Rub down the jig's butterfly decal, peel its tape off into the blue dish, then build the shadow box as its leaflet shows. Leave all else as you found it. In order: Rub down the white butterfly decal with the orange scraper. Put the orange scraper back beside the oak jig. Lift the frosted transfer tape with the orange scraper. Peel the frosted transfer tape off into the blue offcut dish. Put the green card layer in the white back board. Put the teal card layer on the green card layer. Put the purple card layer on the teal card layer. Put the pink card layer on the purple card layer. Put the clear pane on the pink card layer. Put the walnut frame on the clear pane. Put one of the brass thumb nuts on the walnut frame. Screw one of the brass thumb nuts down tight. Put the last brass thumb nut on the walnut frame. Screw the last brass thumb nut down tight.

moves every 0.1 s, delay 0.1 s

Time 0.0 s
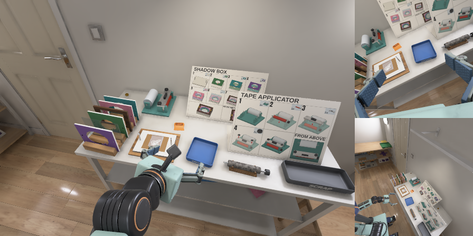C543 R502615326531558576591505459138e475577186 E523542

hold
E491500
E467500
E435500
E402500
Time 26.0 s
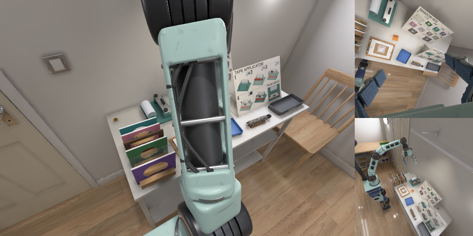C547 R510534405526591534532459585138e502513306 E472546

hold
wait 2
R503522509496503502488
R506545517492506503481
R507556522491507504500
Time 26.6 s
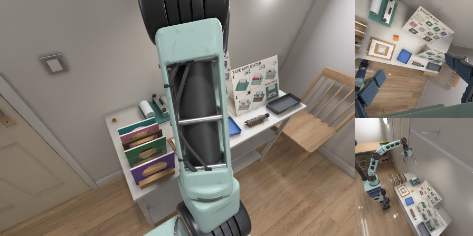C547 R509537407525592531534461586138e502514309 E471546

R506555519492506504481
R506553516493506504500
R505554516494506504494
R505554516495506503500
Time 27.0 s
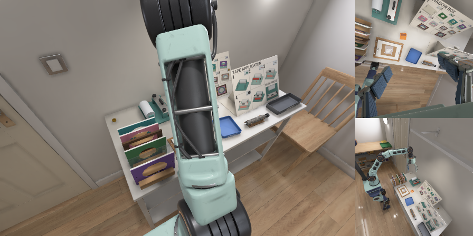C547 R512561415522596516544475586113e501521321 E471546

R506555513496506503493e504513518
R505554513497506504500e505513517
R506554512497505504493
R505554512497505503500
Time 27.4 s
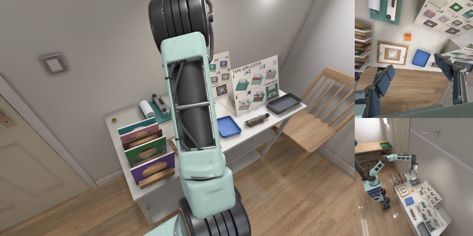C547 R514585421518598507554484583101e502528329 E471546

R505555511498506503493
R505554510499506503500
R505554509499506504493
R505554510500505504500
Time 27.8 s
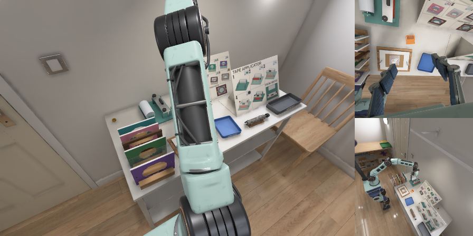C547 R516610426514599502561490578088e502536338 E471546

R506556509500505504500
R505555508500506503500
R505556508500506503500
R504555508500506504500
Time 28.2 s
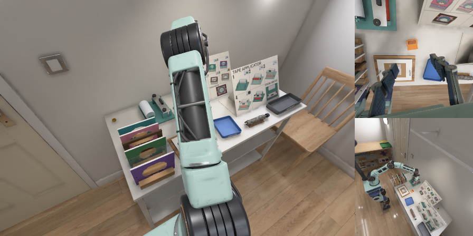C547 R518634430509600499569495572082e504546345 E471546

R505554507501506504500
R505556506501505503500
R504556505501505503500
R504555505502505503500
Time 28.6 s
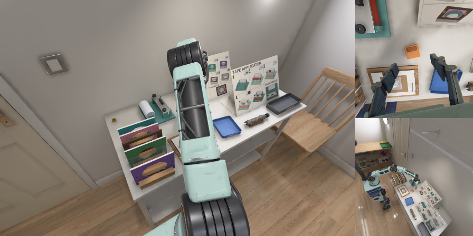C547 R520659433504600498575498566082e507559353 E471546

R504552503502504503500
R502532502
R500510501
hold
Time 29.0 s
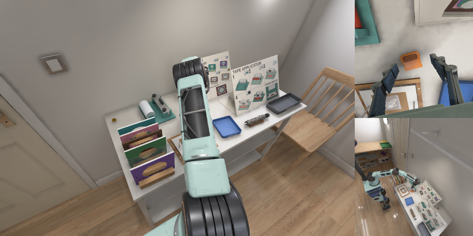C547 R522679434500600499579501562082e510571357 E471546

hold
R495512497500499500500
R491523494500498500500
R493525495
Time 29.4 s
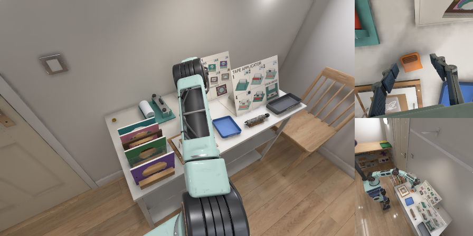C547 R521681434500600500578500562082e509571358 E471546

R497519498
R499511500
hold
hold
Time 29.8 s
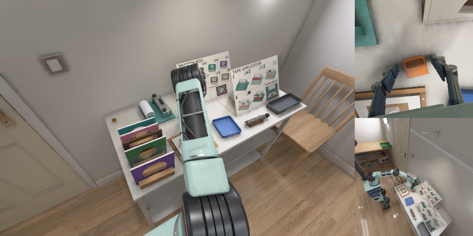C547 R519690433500600500578500563082e508575358 E471546

hold
R501500500500499500463
R501501500
hold
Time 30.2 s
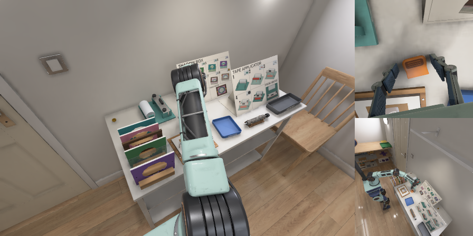C547 R519690433500600500577500564077e509575358 E471546

hold
hold
hold
hold
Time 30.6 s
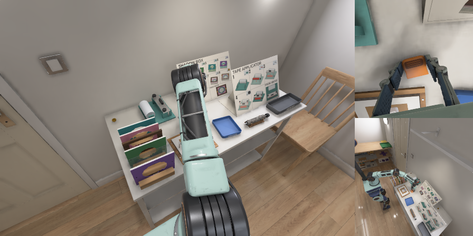C547 R519690433500600500577500564057e509575359 E471546

hold
R500486500
R501471497501500502500
R504464486505500511500
R507468474509500519500
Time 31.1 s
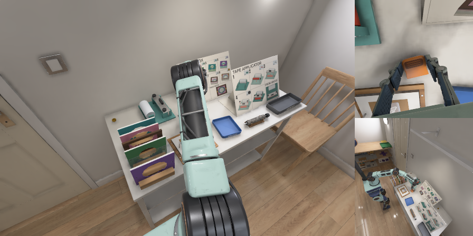C547 R519684432499600501577500564057e509569357 E471546

R509474464514501524500e565440469
R507483459516502524500e574454464
R505488460517503520500e570467462
R503491464517504516500e564482464
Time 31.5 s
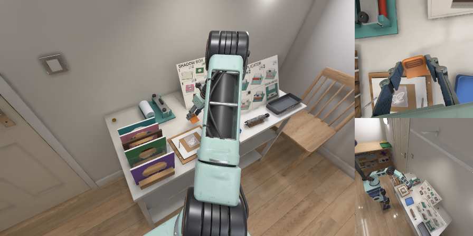C547 R522673418468592521576512564057e533545344 E471546

R503494467516505513500e562492464
R502496472514505509500e559503467
R500498475513505507500e555509467
R498498476512504507500e541510474
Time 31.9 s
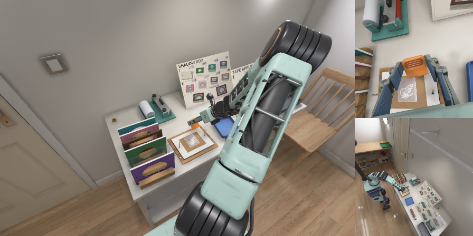C547 R522669404454577545578511561057e560540328 E471546

R496501475512504506500e520508488
R495506473514507504500e503507505
R495511473514509501500
R499510479511508499500
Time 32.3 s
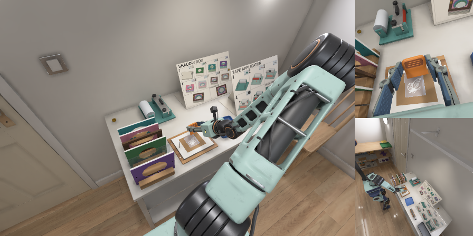C547 R521669394453562563583506556057e570544323 E471546

R501505490505504499500
hold
hold
hold
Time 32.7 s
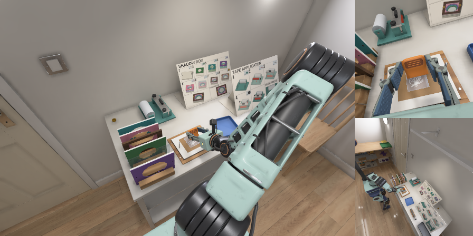C547 R521672388460555573587500549057e571549326 E471546

R498505500506499504500
R496509500512499507500
R496511500515500509500
R495511499515500508500
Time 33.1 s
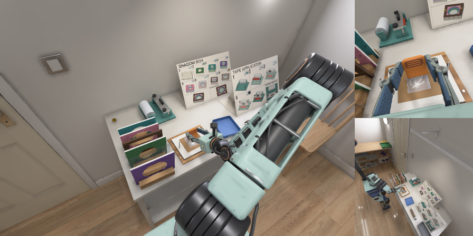C547 R520674388456547577587500549057e576557327 E471546

R495510499513499507500
R497510500510499505500
R498509500505500503500
R499508500
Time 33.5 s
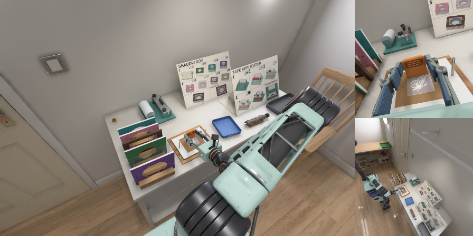C547 R519678388452526584587500550057e585578328 E471546

R499506500
hold
hold
R501505497
R503504495
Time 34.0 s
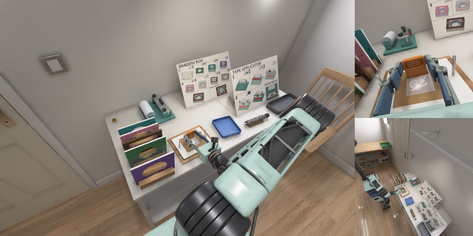C547 R519679389452523585587499549057e585582328 E471546

R506504491
R507504488
R508505485
R508505484
